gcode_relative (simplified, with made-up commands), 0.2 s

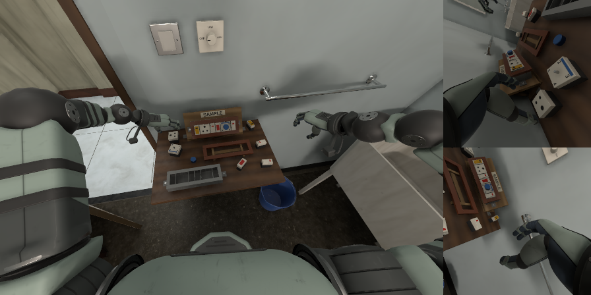R 475 -316 1041, 31 -8 -95, 85 48 23, 49, tips 13 9 105, 20 69 105, 5 70 105, -9 33 55. L 602 209 936, 37 -8 -93, -14 98 -15, 71, tips 13 2 105, 20 -81 105, 5 -81 105, -9 -34 55. Base. Head -3 54. Camera 128 -5 1432, 59 -3 -81, -5 -100 0

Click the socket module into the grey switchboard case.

T1 G91 G1 X-0.4 Y-0.4 Z0.1 A0.1 B-0.1 C0.2 S48.6
T2 G91 G1 X2.9 Y-0.5 Z-5.8 A4.0 B0.0 C-2.4 S71.1
